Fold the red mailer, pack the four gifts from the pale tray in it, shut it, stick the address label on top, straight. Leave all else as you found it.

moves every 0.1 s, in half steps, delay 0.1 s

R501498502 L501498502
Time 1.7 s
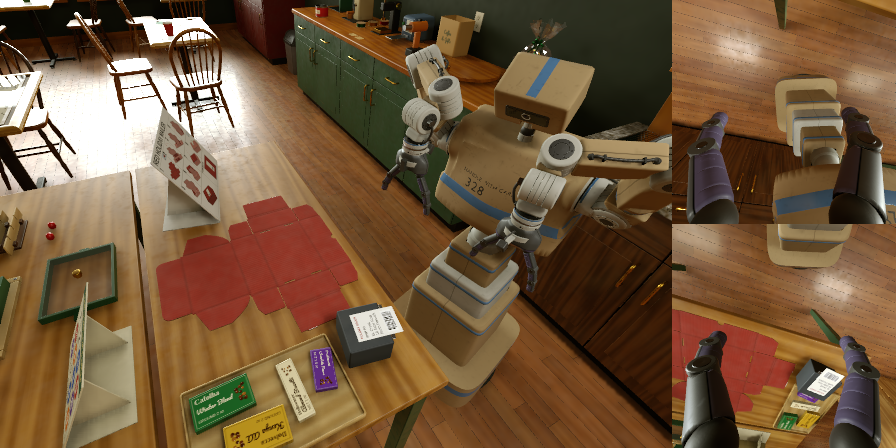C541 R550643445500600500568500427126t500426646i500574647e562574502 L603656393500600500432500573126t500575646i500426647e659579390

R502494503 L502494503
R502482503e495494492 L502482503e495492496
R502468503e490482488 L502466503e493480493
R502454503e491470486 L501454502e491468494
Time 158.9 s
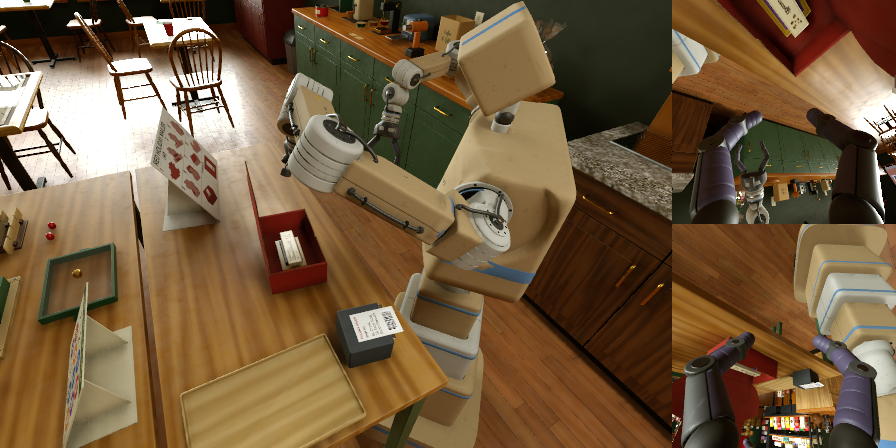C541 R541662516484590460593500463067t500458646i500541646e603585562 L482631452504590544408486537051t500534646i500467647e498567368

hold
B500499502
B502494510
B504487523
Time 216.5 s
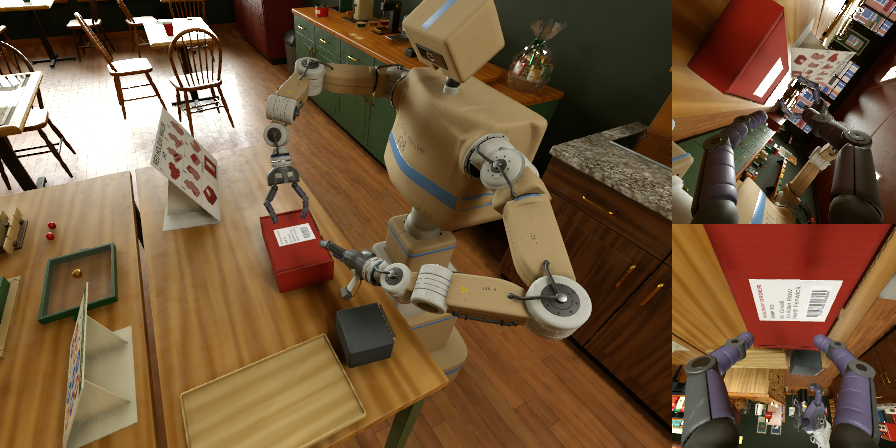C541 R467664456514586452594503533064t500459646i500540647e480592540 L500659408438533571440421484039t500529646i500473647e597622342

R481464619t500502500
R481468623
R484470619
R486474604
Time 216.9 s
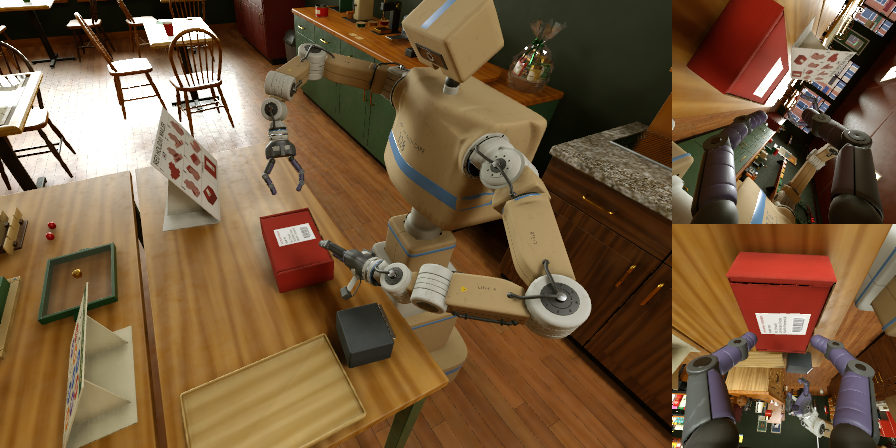C541 R463657480514586451594503533061t500461646i500538646e482588561 L500659408438533571440421484039t500529646i500473647e597622342

R489480580
R494488546
hold
R502498503
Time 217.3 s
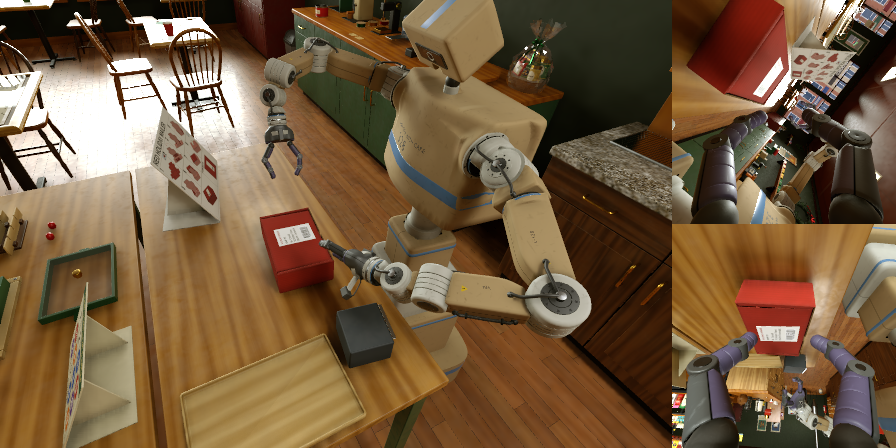C541 R461655490515586452594503534061t500461646i500538646e484587568 L500659408438533571440421484039t500529646i500473647e597622342

hold
hold
hold
hold
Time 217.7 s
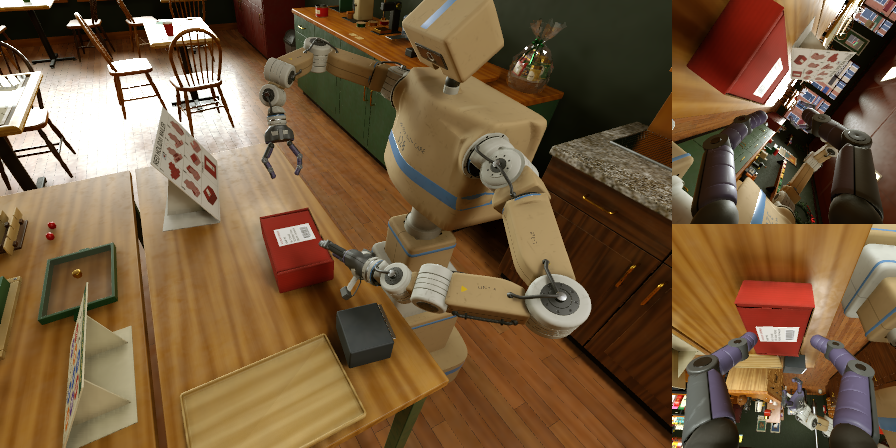C541 R461655490515586452594503534061t500461646i500538646e484587568 L500659408438533571440421484039t500529646i500473647e597622342

hold
hold
hold
hold
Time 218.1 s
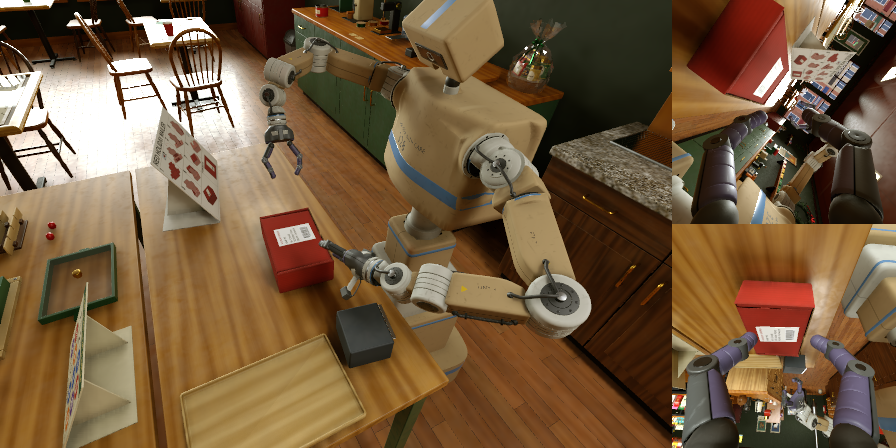C541 R461655490515586452594503534061t500461646i500538646e484587568 L500659408438533571440421484039t500529646i500473647e597622342

done
